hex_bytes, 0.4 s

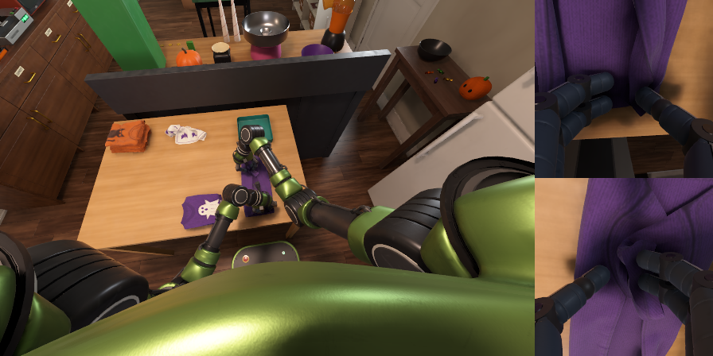R -94 790 439, 13 99 1, 90 -12 41, 23, tips 0 -21 146, 12 19 147, -12 20 147. L -8 797 233, 15 99 2, 98 -15 12, 19, tips 0 19 146, 12 -17 146, -12 -17 147. Base. Camera 822, 0 90 44, 100 0 0

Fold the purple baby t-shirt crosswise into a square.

81A6F17F384D827802C7A8007EE80380081A8068008177FD8007687E788880F800D378008147F98007EE7FE8007F17FB800800800
